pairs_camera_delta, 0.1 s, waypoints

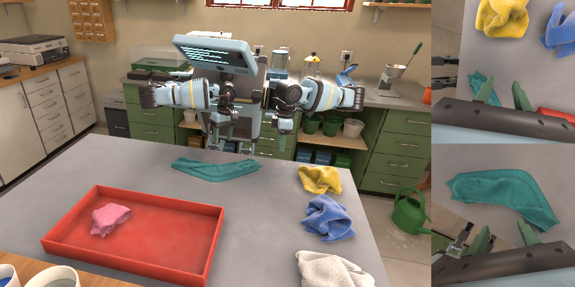R 29 -20 1136, -8 89 45, -81 21 -55, 60. L 248 7 1001, 0 88 48, -16 47 -87, 40. Base. Camera 1476, 2 -86 -50

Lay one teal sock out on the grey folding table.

R: position x=+50 y=-4 z=-2 rotation rx=+0.5 ry=+5.9 rz=+2.5 grip=+4 | L: position x=+26 y=+4 z=-46 rotation rx=+1.3 ry=+6.3 rz=+4.3 | base forward=+0 left=-1 turn_left=+0.0
